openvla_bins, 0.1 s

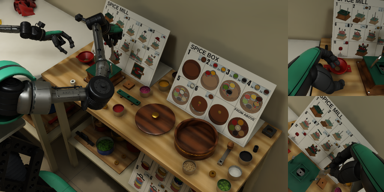R -149 -236 1586, 2 67 74, 48 -66 58, 0, tips 16 40 124, 23 50 125, 5 57 125, -10 43 56, -22 42 51. L -381 -239 1759, 61 73 32, -46 65 -60, 39, tips 15 -20 125, 24 -73 126, 6 -73 125, -10 -40 66, -22 -39 59. Base. Camera 1231, 0 -69 -72

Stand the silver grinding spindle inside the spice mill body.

118 130 135 128 126 125 0 128 128 128 128 128 128 128 128 128 128 128 128 128 128 128 128 128 128 128 128 128 103 128 128 128 128 128 128 128 128 128 128 128 128 128 128 128 128 128 128
